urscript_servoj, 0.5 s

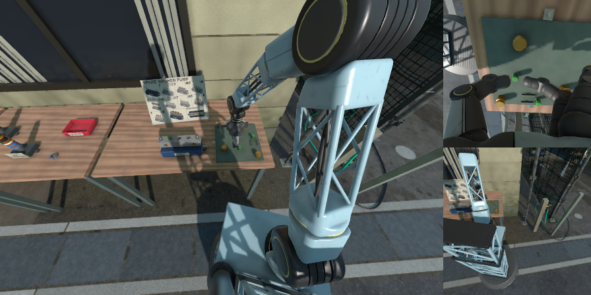R joints -20 28 10 118 -8 36 19, 557 274 919, -1 0 -100, 96 28 -1, 22, tips 0 -24 157, 30 125 157, 0 21 160, -30 125 157. Torso joints 485. Base. Camera 10 220 1626, 56 13 -82, 23 -97 0
servoj([-0.3574, 0.4841, 0.1737, 2.0508, -0.1322, 0.6221, 0.3325])
rq_move(218)
set_thumb([0.000, -0.024, 0.157])
set_index([0.030, 0.125, 0.157])
set_middle([0.000, 0.021, 0.160])
set_ring([-0.030, 0.125, 0.157])
set_torso([0.485])
set_base([0.000, 0.000, 0.0000])

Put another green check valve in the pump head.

servoj([-0.3080, 0.5422, 0.1498, 2.0855, -0.1536, 0.5302, 0.2839])
set_thumb([0.000, -0.025, 0.157])
set_ring([-0.030, 0.124, 0.157])
